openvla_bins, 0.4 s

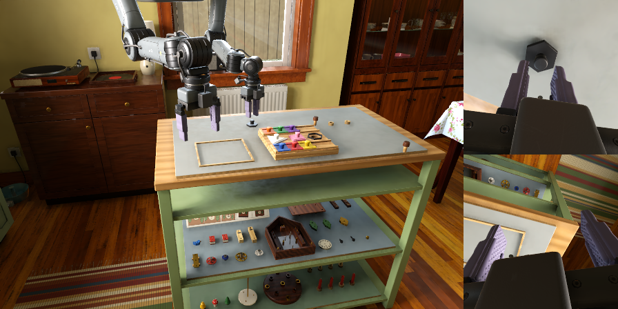R -88 -66 870, 1 89 45, -78 29 -56, 94. L 92 -181 1395, 1 89 46, -83 26 -49, 30. Base. Camera 542, -1 -89 -45

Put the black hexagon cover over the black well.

128 128 128 128 128 128 255 128 144 136 128 128 128 80 128 128 128
